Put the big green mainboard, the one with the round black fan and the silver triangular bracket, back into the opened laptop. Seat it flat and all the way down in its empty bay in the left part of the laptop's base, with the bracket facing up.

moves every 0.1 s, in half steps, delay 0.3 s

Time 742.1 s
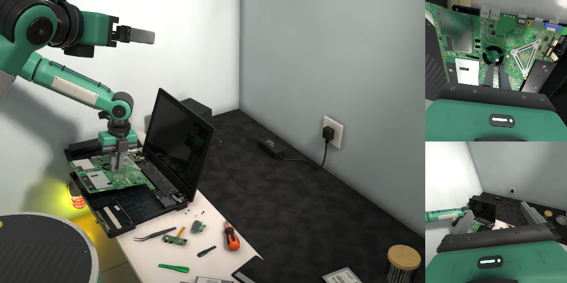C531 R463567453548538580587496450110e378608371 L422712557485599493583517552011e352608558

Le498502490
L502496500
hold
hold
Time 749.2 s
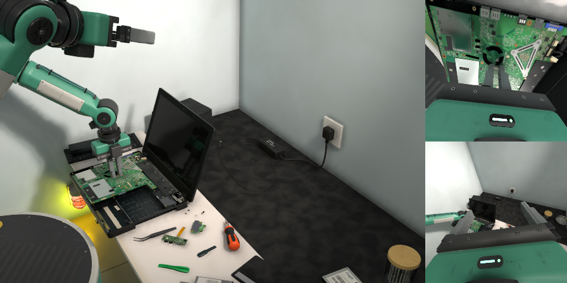C531 R463567453548538580587495450110e378608371 L422717558503600495585500553011e347607556

hold
hold
L500500500
hold
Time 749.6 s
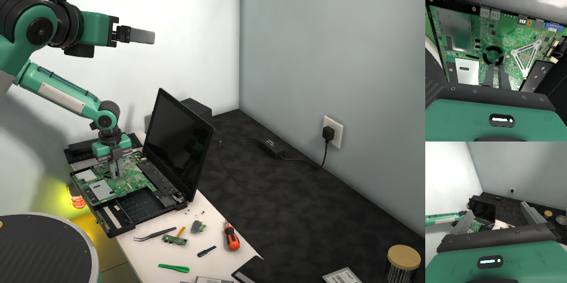C531 R463567453548538580587495450110e378608371 L422718558500600499585501553011e348608555

hold
L500500500500500498510
hold
L498498500500500500500
L498494500500500500516
L498478500e488498496
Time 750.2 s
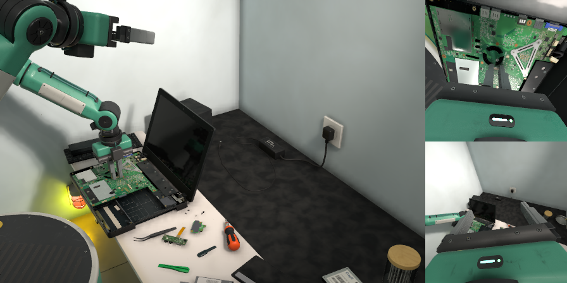C531 R463567453548537580587496450110e378608371 L422718558501600499585500553021e348607555

L499462496500500498530
L494448485503500496500
L492438474503500492538
L489436464503500490500
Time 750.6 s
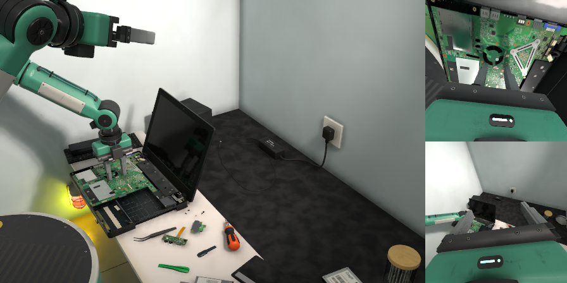C531 R463567453548538580587496450110e378608371 L422715558501600499585500553048e345607554

L490440460503500490521
L491454466503500492500
L493470477503500494500
L496484487
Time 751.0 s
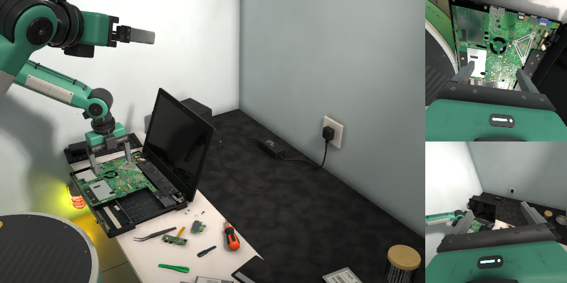C531 R463567453548537580587495450110e378608371 L420702551506600501585494553107e334603552

L499494496500500498500
hold
hold
hold
